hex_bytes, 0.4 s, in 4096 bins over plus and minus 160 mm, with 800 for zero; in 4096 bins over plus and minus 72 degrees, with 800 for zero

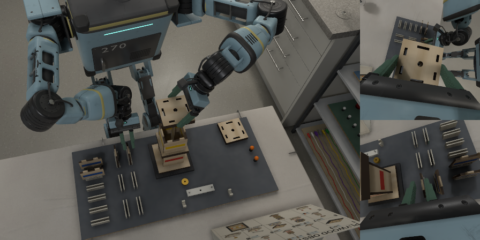R -124 1134 590, 16 81 -56, -96 1 -26, 22. L 47 876 592, -52 84 -15, -26 0 96, 103. Base. Camera 1250, 6 84 53, 100 -7 0

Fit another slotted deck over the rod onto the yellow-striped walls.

800800800800800800CBD7C3803868800800800260800800800
